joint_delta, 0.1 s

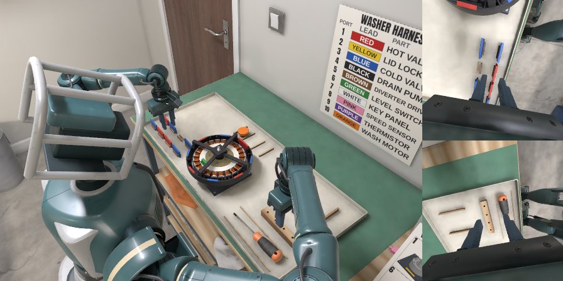R joints 128 53 -116 112 -67 86 -37, 407 -233 157, 0 1 -100, -100 -1 0, 46. L joints 134 79 -125 121 -79 93 -51, 355 351 114, 1 -1 -100, -100 1 -1, 26. Torso joints 335. Base. Camera 19 -561 878, 36 65 -67, 83 -55 -7

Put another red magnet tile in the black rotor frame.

L464541482518447478484500 B500500500
